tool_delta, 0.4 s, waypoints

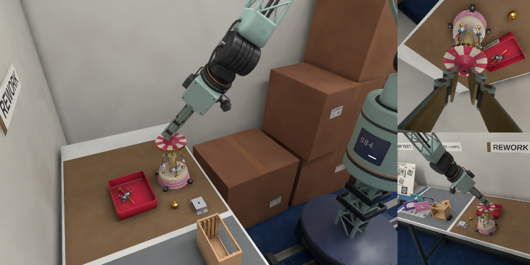R -91 459 727, -55 80 22, -36 1 -93, 22. Camera 668, 0 54 84, 100 0 0

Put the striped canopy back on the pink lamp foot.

R509502511499502500489
